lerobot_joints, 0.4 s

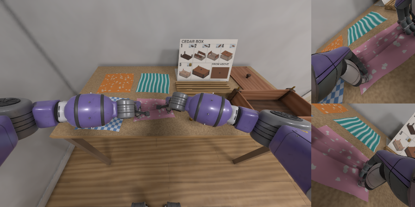R joints 81 33 -82 97 26 -69 72, 548 -78 15, 0 0 -100, 100 1 0, 5, tips 14 38 124, 21 58 125, 4 58 125, -13 58 121. L joints 92 39 -100 106 27 -66 87, 513 102 15, 1 0 -100, -100 -1 -1, 6, tips 15 -37 124, 21 -58 126, 4 -58 125, -12 -58 122. Torso joints 443. Base. Head 0 49. Camera 159 0 524, 66 0 -75, 0 -100 0
{"right_j1.pos": 81.2, "right_j2.pos": 32.9, "right_j3.pos": -81.7, "right_j4.pos": 96.9, "right_j5.pos": 25.8, "right_j6.pos": -68.5, "right_j7.pos": 72.1, "right_grip.pos": 5, "right_thumb_x.pos": 14.4, "right_thumb_y.pos": 38.0, "right_thumb_z.pos": 123.9, "right_index_x.pos": 20.9, "right_index_y.pos": 57.6, "right_index_z.pos": 124.9, "right_middle_x.pos": 4.0, "right_middle_y.pos": 58.0, "right_middle_z.pos": 125.2, "right_ring_x.pos": -12.9, "right_ring_y.pos": 57.9, "right_ring_z.pos": 121.2, "left_j1.pos": 92.4, "left_j2.pos": 39.2, "left_j3.pos": -99.6, "left_j4.pos": 106.5, "left_j5.pos": 26.5, "left_j6.pos": -66.4, "left_j7.pos": 87.2, "left_grip.pos": 7, "left_thumb_x.pos": 15.2, "left_thumb_y.pos": -36.5, "left_thumb_z.pos": 124.5, "left_index_x.pos": 21.1, "left_index_y.pos": -58.1, "left_index_z.pos": 125.8, "left_middle_x.pos": 4.1, "left_middle_y.pos": -57.7, "left_middle_z.pos": 125.0, "left_ring_x.pos": -12.4, "left_ring_y.pos": -58.1, "left_ring_z.pos": 121.8, "t1.pos": 442.7, "forward.pos": 0.0, "left.pos": 0.0, "turn_left.pos": 0.0, "pan.pos": 0.0, "tilt.pos": 48.8}

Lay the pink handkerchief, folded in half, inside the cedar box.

{"right_j1.pos": 80.6, "right_j2.pos": 34.7, "right_j3.pos": -83.3, "right_j4.pos": 101.5, "right_j5.pos": 24.3, "right_j6.pos": -70.3, "right_j7.pos": 75.0, "right_grip.pos": 7, "right_thumb_x.pos": 15.0, "right_thumb_y.pos": 35.9, "right_thumb_z.pos": 123.8, "right_index_x.pos": 20.9, "right_index_y.pos": 57.7, "right_index_z.pos": 124.9, "right_middle_x.pos": 3.9, "right_middle_y.pos": 56.4, "right_middle_z.pos": 125.1, "right_ring_x.pos": -12.9, "right_ring_y.pos": 58.0, "right_ring_z.pos": 121.2, "left_j1.pos": 91.5, "left_j2.pos": 40.1, "left_j3.pos": -100.1, "left_j4.pos": 109.3, "left_j5.pos": 25.0, "left_j6.pos": -67.9, "left_j7.pos": 88.7, "left_grip.pos": 7, "left_thumb_x.pos": 15.4, "left_thumb_y.pos": -36.4, "left_thumb_z.pos": 124.2, "left_index_x.pos": 21.1, "left_index_y.pos": -57.3, "left_index_z.pos": 125.8, "left_middle_x.pos": 4.1, "left_middle_y.pos": -57.3, "left_middle_z.pos": 125.0, "left_ring_x.pos": -12.4, "left_ring_y.pos": -57.6, "left_ring_z.pos": 121.9, "t1.pos": 443.0, "forward.pos": 0.0, "left.pos": -0.1, "turn_left.pos": 0.0, "pan.pos": 0.1, "tilt.pos": 48.8}
